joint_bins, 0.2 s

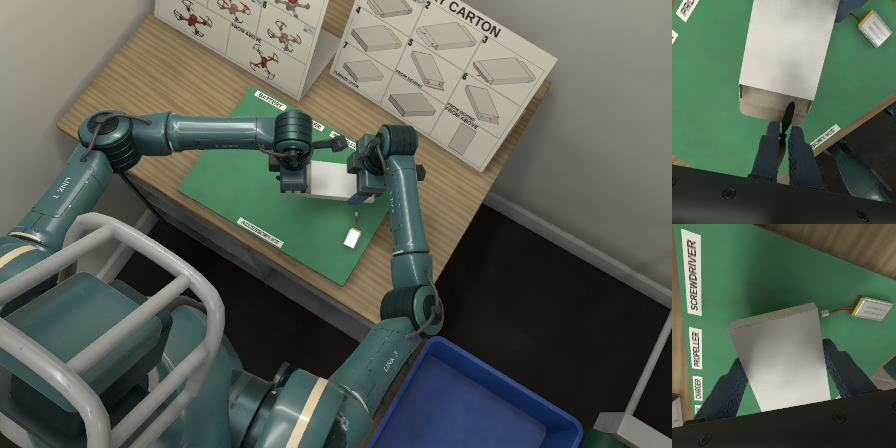R joints 54 15 -48 61 -115 93 97, 541 -93 72, -13 31 -94, -91 -42 -1, 73. L joints 73 11 -82 78 -107 95 1, 476 11 124, -3 6 -100, -91 -42 1, 11. Torso joints 445. Base. Camera 106 -243 1242, 27 12 -95, 41 -91 1

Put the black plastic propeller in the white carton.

128 128 128 128 128 128 128 164 125 127 128 127 123 118 128 16 128 128 128 128
